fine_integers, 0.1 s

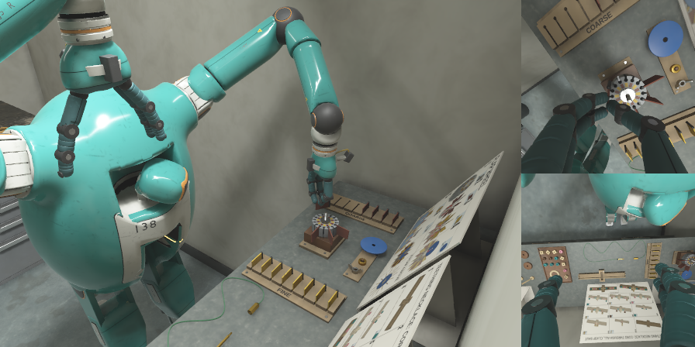R 270 -140 436, 0 1 -100, 0 100 1, 126, tips 0 -75 146, 12 74 147, -12 74 147. L 355 347 118, -5 6 -100, 82 -56 -7, 0, tips 0 6 144, 12 -7 146, -12 -7 146. Base. Camera 742 -399 660, -54 69 -48, 79 61 -2
27008,-13973,43610,23,31392,90,12610,0,-7489,14559,1151,7363,14674,-1152,7363,14674,35521,34725,11840,-27126,-14296,203,0,0,589,14439,1151,-673,14605,-1151,-715,14554,0,0,0

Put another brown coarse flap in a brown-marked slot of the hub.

27033,-13981,43580,23,31399,101,12610,0,-7487,14560,1151,7360,14675,-1152,7360,14675,34635,30630,11741,-28076,-12219,411,0,0,-2301,12447,1151,1879,13145,-1151,1626,13217,-9,18,1
